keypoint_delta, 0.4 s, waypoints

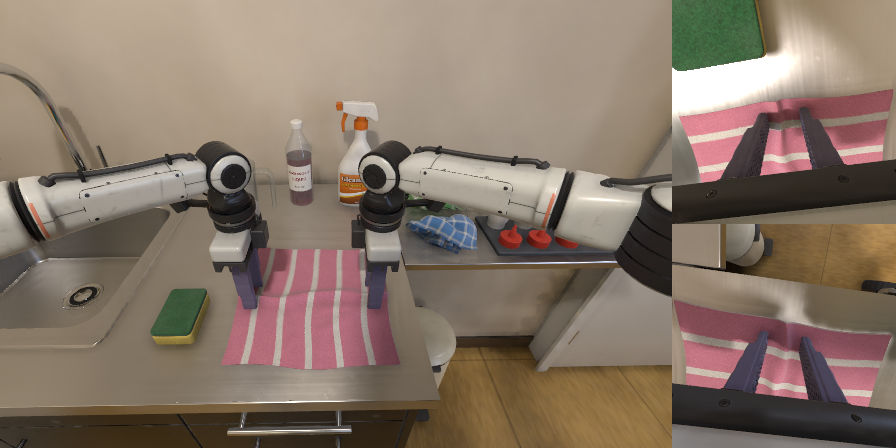R 70 455 390, 0 100 0, 0 0 -100, 42. L -157 455 390, 0 100 0, 0 0 100, 42. Base. Head 0 37. Camera 1378, 0 60 80, 100 0 0

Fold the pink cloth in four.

R500504500500500496500500505 L500503500500500495500500504 B500500500
